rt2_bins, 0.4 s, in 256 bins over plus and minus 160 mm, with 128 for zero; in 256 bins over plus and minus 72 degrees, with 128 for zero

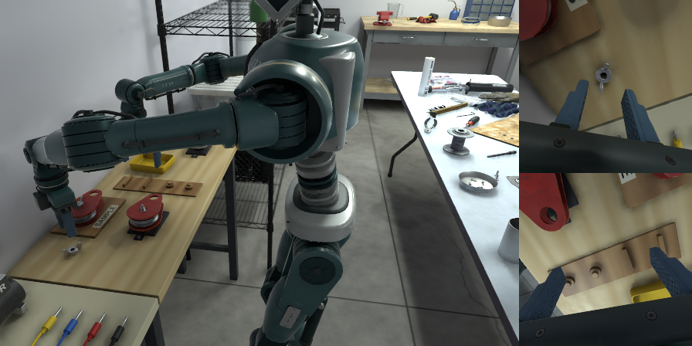R 497 -83 132, 1 0 -100, 99 -15 0, 100. L 570 193 82, -1 0 -100, -81 59 1, 41. Base. Camera -27 864 669, 15 -86 -49, -98 -17 0

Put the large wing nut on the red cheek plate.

0 157 58 132 128 128 128 23 128 127 109 128 128 128 161 128 128 128
